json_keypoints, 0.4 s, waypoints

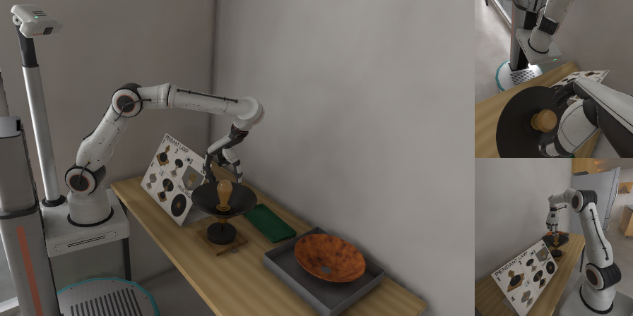R 516 -255 283, 12 -20 -97, -51 83 -23, 96, tips 20 7 177, 34 124 178, 9 125 178, -14 58 89, -31 56 79. Camera -58 -1252 905, 48 77 -42, 86 -50 8
{"arm": {"points": [502.0, -231.4, 399.8, 545.5, -303.5, 296.5, 486.9, -207.0, 269.7], "thumb": [19.7, 7.2, 176.7], "index": [33.7, 124.0, 178.4], "middle": [8.8, 124.9, 178.2], "ring": [-14.5, 58.3, 88.9], "little": [-30.9, 56.1, 78.8]}}

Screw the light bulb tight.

{"arm": {"points": [463.0, -250.2, 436.7, 531.0, -326.1, 342.2, 464.2, -208.8, 304.0], "thumb": [21.4, -4.6, 176.6], "index": [33.7, 137.0, 178.4], "middle": [8.8, 136.9, 178.2], "ring": [-14.5, 58.3, 91.9], "little": [-29.9, 55.1, 83.8]}}
